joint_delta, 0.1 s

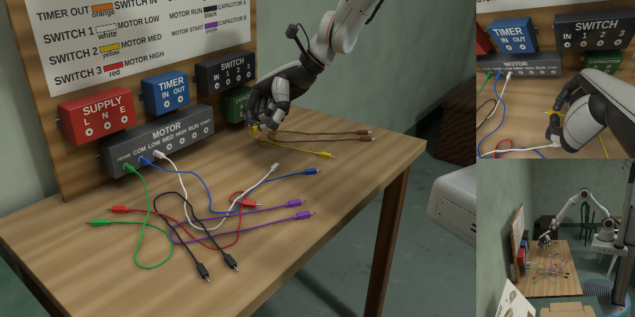R joints -6 37 107 66 36 -62, 632 233 90, -29 55 -79, 96 16 -24, 0, tips 25 52 154, 27 79 157, 9 64 89, -14 61 80, -31 59 72. Torso joints 576. Base. Camera -145 654 497, 79 -37 -48, -44 -90 -4

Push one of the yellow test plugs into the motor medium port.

R456480529585406575501t502521489i503480488m500499500r500500500l501499500 B500500500
